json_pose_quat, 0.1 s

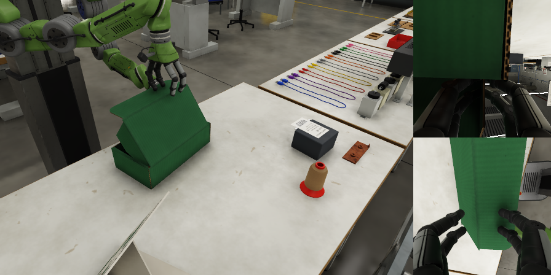R 557 55 233, 9 0 -100, -100 2 -9, 60, tips 18 -39 146, 18 37 146, -18 37 146, -18 -39 146. L 583 142 118, 97 0 -24, -1 100 -1, 0, tips 18 8 145, 18 -5 145, -18 -6 146, -18 6 145. Base. Camera 1147 -562 663, -46 66 -60, 81 59 3
{"right": {"position": [0.557, 0.055, 0.233], "rotation": [0.033, -0.701, 0.712, -0.031], "gripper": 0.060, "thumb": [0.018, -0.039, 0.146], "index": [0.018, 0.037, 0.146], "middle": [-0.018, 0.037, 0.146], "ring": [-0.018, -0.039, 0.146]}, "left": {"position": [0.583, 0.142, 0.118], "rotation": [0.618, -0.004, 0.786, -0.001], "gripper": 0.000, "thumb": [0.018, 0.008, 0.145], "index": [0.018, -0.005, 0.145], "middle": [-0.018, -0.006, 0.146], "ring": [-0.018, 0.006, 0.145]}, "base": [0.000, 0.000, 0.000]}

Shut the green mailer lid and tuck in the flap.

{"right": {"position": [0.560, 0.054, 0.209], "rotation": [0.032, -0.701, 0.712, -0.030], "gripper": 0.065, "index": [0.018, 0.041, 0.147], "middle": [-0.018, 0.041, 0.146]}, "left": {"position": [0.584, 0.142, 0.120], "rotation": [0.615, -0.007, 0.788, -0.002], "thumb": [0.018, -0.013, 0.132], "index": [0.019, 0.021, 0.129], "middle": [-0.017, 0.023, 0.128], "ring": [-0.017, -0.021, 0.129]}}
